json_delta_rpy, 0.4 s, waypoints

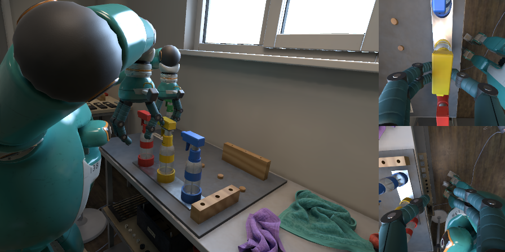R 279 -159 304, -1 0 -100, -87 -49 1, 42, tips 0 -30 146, 12 29 147, -12 29 146. L 383 107 262, 2 1 -100, -90 -43 -2, 25, tips 0 21 145, 12 -21 146, -12 -21 146. Base. Camera 292 -700 510, 20 93 -31, 98 -19 8

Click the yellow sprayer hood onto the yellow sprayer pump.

{"right": {"position": {"x": -0.1, "y": 0.0, "z": 0.1}, "thumb": {"thumb_x": 0.0, "thumb_y": 0.0, "thumb_z": 0.1}, "index": {"index_x": 0.0, "index_y": 0.1, "index_z": -0.1}, "middle": {"middle_x": 0.0, "middle_y": 0.1, "middle_z": -0.1}}, "left": {"position": {"x": -4.1, "y": -1.7, "z": -5.8}, "rotation": {"roll": 3.9, "pitch": -8.4, "yaw": -0.2}, "grip": 0.08, "thumb": {"thumb_x": 0.0, "thumb_y": -34.0, "thumb_z": -17.1}, "index": {"index_x": 0.0, "index_y": 28.0, "index_z": -12.0}, "middle": {"middle_x": 0.0, "middle_y": 28.0, "middle_z": -12.0}}, "base": {"forward": 0.1, "left": 0.0, "turn_left": 0.0}}
